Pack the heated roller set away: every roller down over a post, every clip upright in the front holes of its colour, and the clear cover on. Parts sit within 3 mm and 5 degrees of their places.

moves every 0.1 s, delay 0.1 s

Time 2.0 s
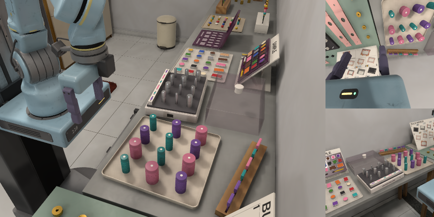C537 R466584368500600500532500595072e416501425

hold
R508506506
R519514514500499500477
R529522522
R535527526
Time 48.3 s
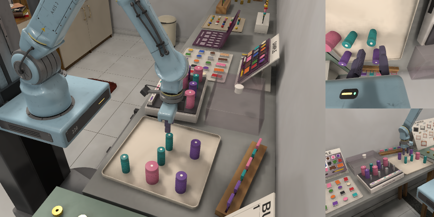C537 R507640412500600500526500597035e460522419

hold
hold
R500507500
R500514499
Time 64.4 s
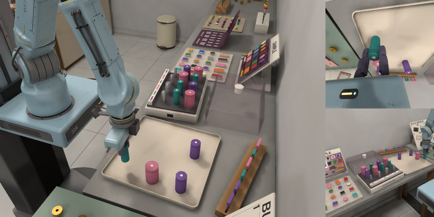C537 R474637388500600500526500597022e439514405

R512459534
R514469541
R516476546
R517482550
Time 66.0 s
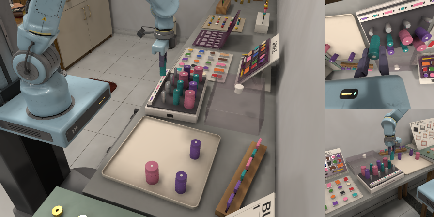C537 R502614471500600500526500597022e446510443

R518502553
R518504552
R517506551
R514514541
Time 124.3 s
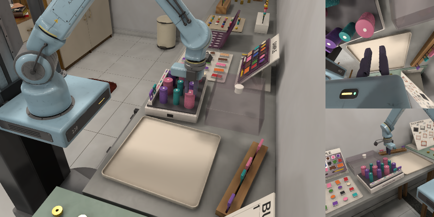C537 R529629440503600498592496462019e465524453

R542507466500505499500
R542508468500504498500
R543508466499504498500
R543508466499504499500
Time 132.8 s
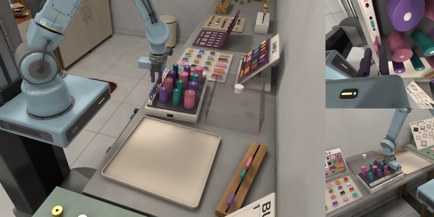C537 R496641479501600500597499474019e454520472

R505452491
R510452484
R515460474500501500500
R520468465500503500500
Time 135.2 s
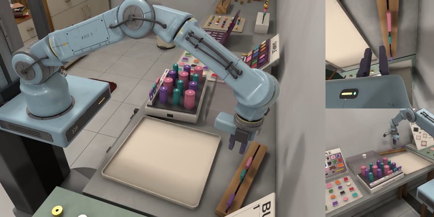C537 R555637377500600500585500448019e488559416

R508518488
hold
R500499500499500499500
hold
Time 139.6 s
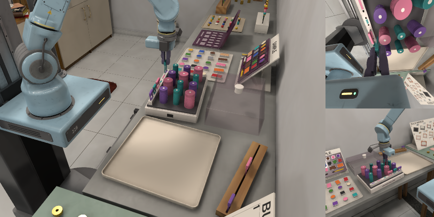C537 R502621483501600500596499473006e444513471

R494535512
R499523501
R500508499
hold
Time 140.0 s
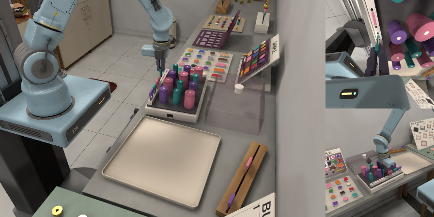C537 R499633490501600500597499474006e449518477

hold
hold
hold
R500505501
R501511501
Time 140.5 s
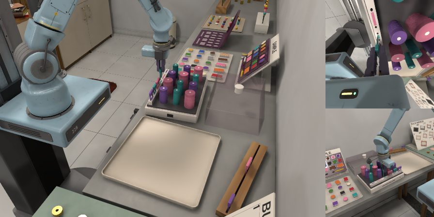C537 R499634490501600500597499474006e449518477

R501512501
R500508500
hold
R500502500
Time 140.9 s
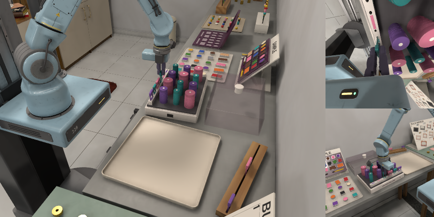C537 R499638490501600500597499474006e452521479

hold
hold
R500507500
R500512500
R500514500
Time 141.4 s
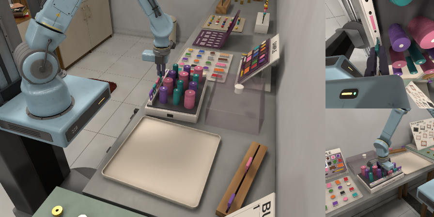C537 R499639490501600500597499474006e452521479

R500516500
R500513500
hold
R500505500
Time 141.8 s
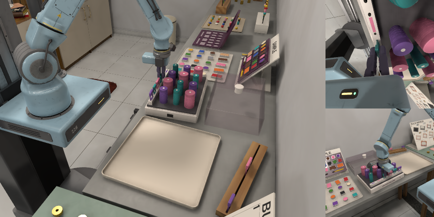C537 R499641490501600500597499474006e454523479

R500500500
hold
R500499500
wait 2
R500499500500500500512
hold
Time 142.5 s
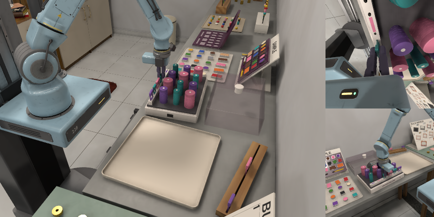C537 R499641490501600500597499474006e454523479

hold
R499500500
hold
hold
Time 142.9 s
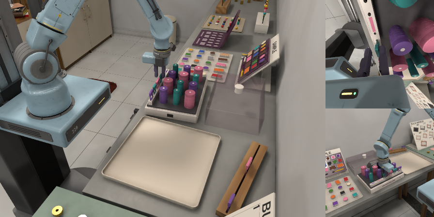C537 R499641490501600500597499474019e454522479

R501482499
R504464496
R511461483500501500500
R520472469500503500500
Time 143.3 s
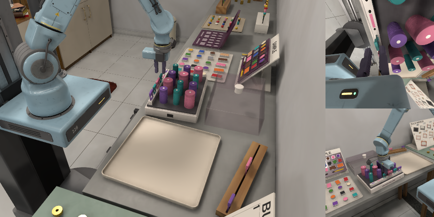C537 R499633489501600500597499474019e449519477

R526488459500504500500
R528500454500504500500
R529507453500504501500
R529507453500504500500
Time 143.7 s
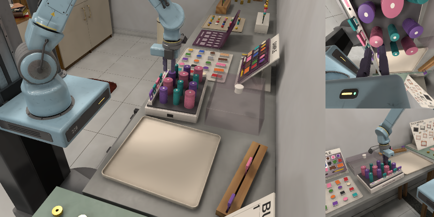C537 R510626473501600500595499469019e452517468

R528508453500504500500
R529508452500504500500e525514474
R529508454500504500500
R529507452500503499500
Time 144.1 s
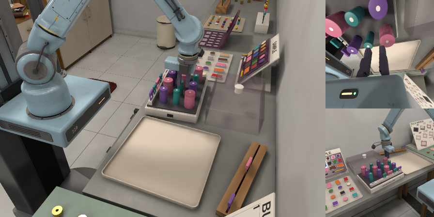C537 R522630452500600500593500464019e463523458

R528508453500503499500
R528508453500504500500
R529508453499504500500
R529508453499504500500
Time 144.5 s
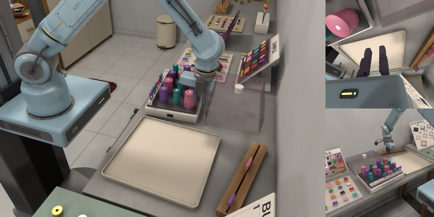C537 R535633431500600500591500459019e473531447

R529507453500504500500
R529508453500504500500
R528508454500504499500
R528508454500503499500
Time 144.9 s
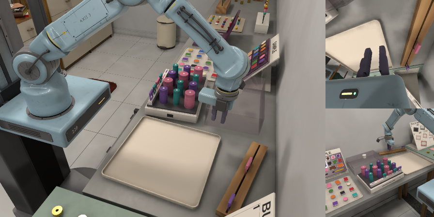C537 R548636410500600500588500453019e483543435

R528507455500503500500
R526507459500503500500
R524510463499503499500
R520515468499503499500
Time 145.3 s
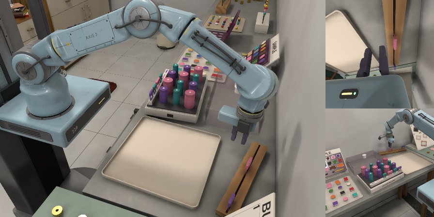C537 R560640390499600500586501449019e490561422

R513512480
R505506492
hold
hold
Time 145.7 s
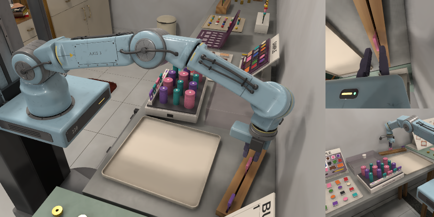C537 R565644381500600499584500446019e493575414

R499506500
R498512500
R498515500
R499514501501500500481
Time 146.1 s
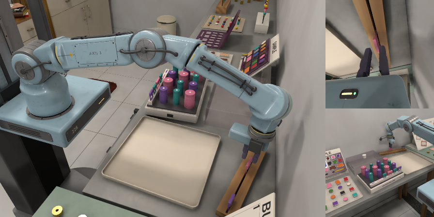C537 R565647381500600499584499446019e493575414

R499509501
R499504500
hold
hold
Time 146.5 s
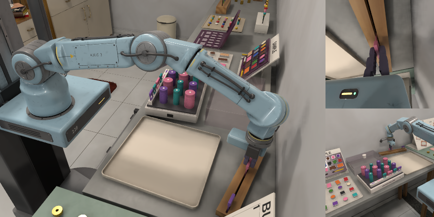C537 R564651381500600500584500446007e493577414

hold
hold
hold
R500482500
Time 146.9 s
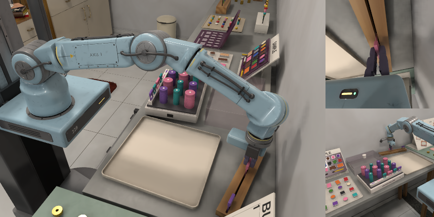C537 R564651381500600500584500446006e493576414

R499463502
R496451507
R493452513500499500500
R487460525500498500500
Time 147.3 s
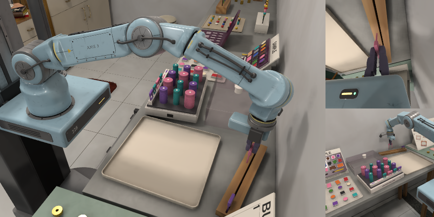C537 R563635383501600500584499446006e491568416

R480469537500497500500
R476480545500496500500
R475489547500497501500
R475495548500497501500
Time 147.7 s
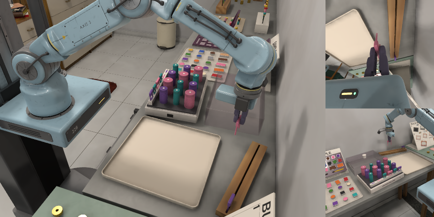C537 R554623400501600500587499451006e484547428

R475497548500496500500
R474498548500496500500
R474498549500497501500
R475498549500497501500
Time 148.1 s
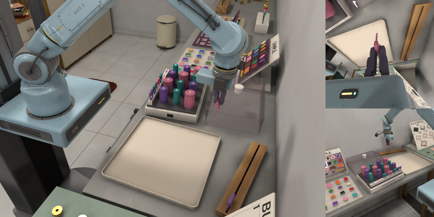C537 R543622421501600499590499456006e475533441

R475498548500496500500
R475497548500496500500
R475497548500497500500
R475498547500497500500e480486518
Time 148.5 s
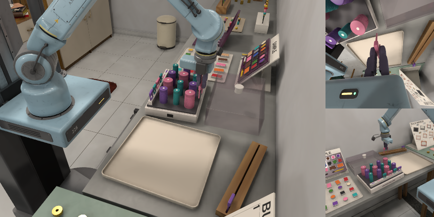C537 R532621443501600499592499461006e466525453

R474498548501496500500
R475498548501496501500
R475498549500497501500
R475498548500497500500
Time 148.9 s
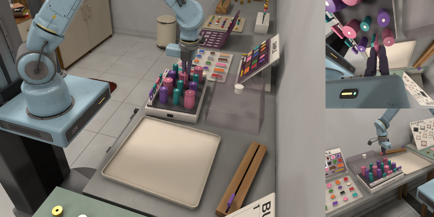C537 R521620464500600500594500465006e457519462

R474498548500496500500
R474499549500496500500
R475502548500497500500
R476510545500497500500
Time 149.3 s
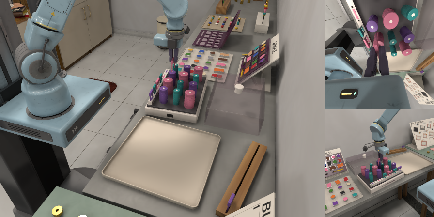C537 R509620486501600500596499471006e449516471

R479518541500497500500
R486529526
R494535511500499500500
R499525503501499500500
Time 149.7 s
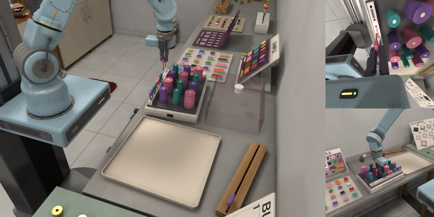C537 R502629500501600499596499474006e447519480

hold
hold
hold
R500506499
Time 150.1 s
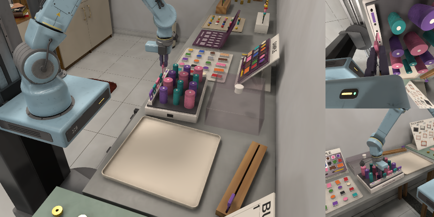C537 R502633500501600500597499474006e450521482

R499510499
R500511500
R500508500
hold
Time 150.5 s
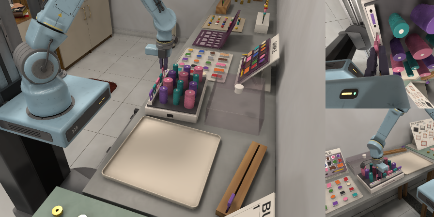C537 R501637500501600500597499474006e452523483

R500501500
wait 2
R500506500
R500511500
R500514500
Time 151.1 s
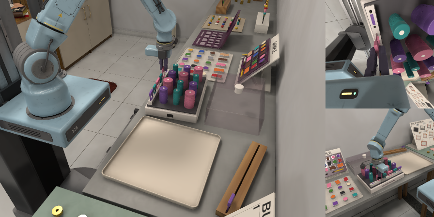C537 R501638500501600500597499474006e453524483

R500515500
R500512500
hold
R499504500
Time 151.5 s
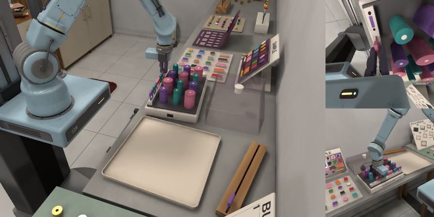C537 R502641500501600501597499474006e454525484

R499500500
R499499500
hold
hold
R500499500499500501512
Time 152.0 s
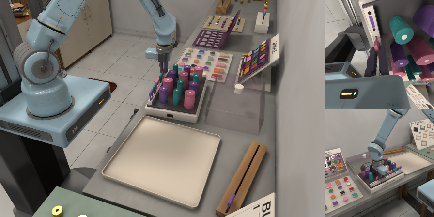C537 R501641500501600501597499474006e454525484

hold
R499499500500500500500
hold
hold
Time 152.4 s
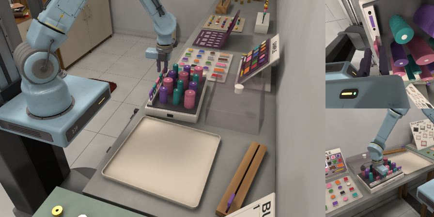C537 R501641500501600500597499474019e454525484

hold
R501482499
R503465496
R506461483500501500500
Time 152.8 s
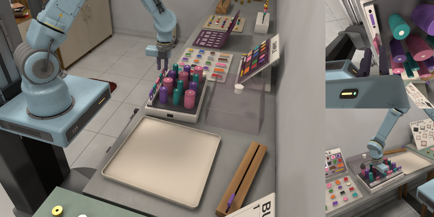C537 R502635500501600500597499474019e452523483

R510471468500502501500
R514483456500503500500
R514496450500503500500
R515503449500503500500
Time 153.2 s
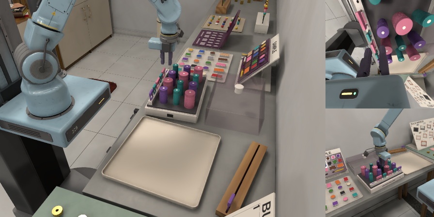C537 R506625485501600500596499471019e448517474

R516505449500503500500
R515505449500503500500
R515505448500503500500
R515505449500503500500
